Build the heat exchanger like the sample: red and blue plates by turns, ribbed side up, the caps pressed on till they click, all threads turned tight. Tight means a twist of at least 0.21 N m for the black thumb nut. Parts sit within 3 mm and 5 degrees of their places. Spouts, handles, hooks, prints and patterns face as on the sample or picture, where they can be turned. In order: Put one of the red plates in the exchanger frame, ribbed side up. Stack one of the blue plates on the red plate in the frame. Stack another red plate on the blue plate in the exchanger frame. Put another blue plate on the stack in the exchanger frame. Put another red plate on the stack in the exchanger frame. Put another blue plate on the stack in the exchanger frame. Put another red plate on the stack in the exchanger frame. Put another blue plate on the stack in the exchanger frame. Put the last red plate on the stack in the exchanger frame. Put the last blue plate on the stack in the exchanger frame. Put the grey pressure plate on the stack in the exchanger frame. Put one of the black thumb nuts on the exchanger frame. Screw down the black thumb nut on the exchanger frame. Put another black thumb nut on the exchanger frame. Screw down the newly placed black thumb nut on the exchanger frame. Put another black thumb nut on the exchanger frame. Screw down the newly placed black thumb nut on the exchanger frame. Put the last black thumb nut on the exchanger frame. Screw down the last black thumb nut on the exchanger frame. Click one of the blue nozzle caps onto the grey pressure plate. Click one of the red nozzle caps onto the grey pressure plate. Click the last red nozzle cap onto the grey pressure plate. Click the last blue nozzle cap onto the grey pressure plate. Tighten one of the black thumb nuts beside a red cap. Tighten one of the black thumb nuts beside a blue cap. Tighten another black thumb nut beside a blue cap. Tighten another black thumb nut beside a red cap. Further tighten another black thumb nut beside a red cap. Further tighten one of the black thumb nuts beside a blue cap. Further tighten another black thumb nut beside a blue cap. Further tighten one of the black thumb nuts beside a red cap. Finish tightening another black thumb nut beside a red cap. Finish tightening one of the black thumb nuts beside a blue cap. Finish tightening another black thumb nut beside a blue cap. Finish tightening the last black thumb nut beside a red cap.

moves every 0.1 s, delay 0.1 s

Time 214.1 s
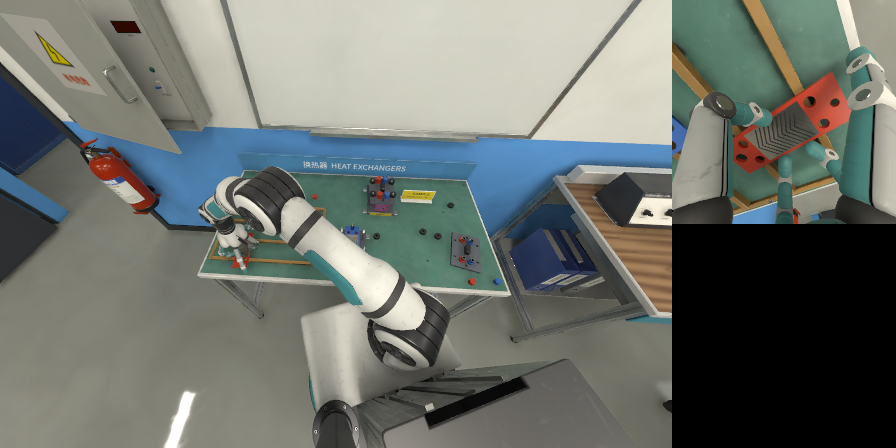C555 R405701361501600500400501495054t500465638i599468640m519529639r481529639l399467639e472576317

R501496499i495502503m496489495r504489495l505502503
R502492500i495501503l503501502
R502489500i495501503r503490495l501500500
R501486499t500514492i495501503l502501501
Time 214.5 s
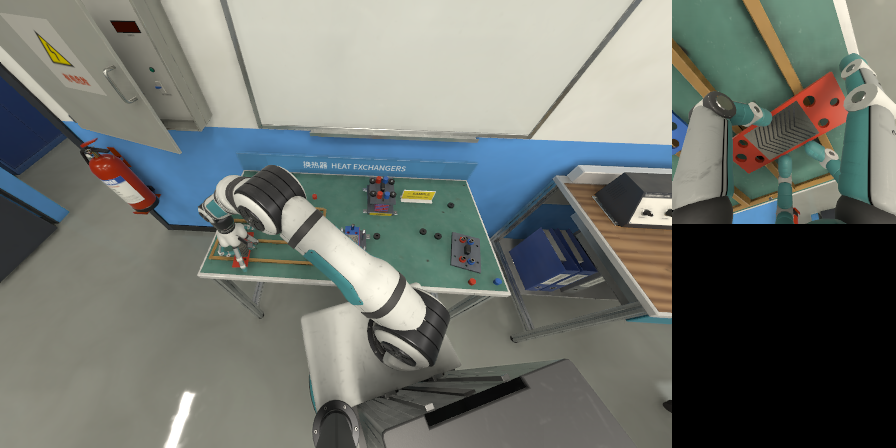C555 R405699361501600500400501495054t500465638i593470643m519529639r481529638l404469642e473575317

R500484499
R501489499i498501501m497490496r503489496l503501502
hold
hold
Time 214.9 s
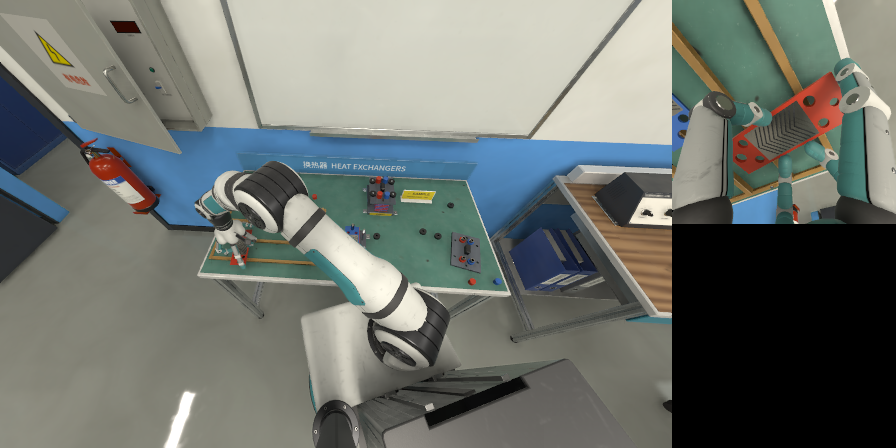C555 R405695361501600500400501495054t500465638i589471645m519529639r481529638l406469643e474572316

hold
R506492500m498489496r502489496
R514483500
R531468500500501501500
R548458500500502500500
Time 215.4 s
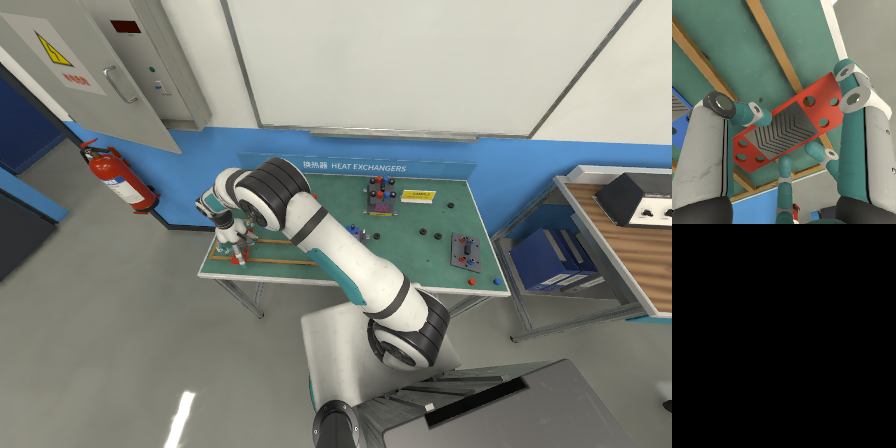C555 R407692361500600500400500495054t500465638i589471645m519529639r481529639l407470644e476568315

R559462500500502500500
R565475500500502500500
R567488500m499489496r501488496
R567496501500502499500
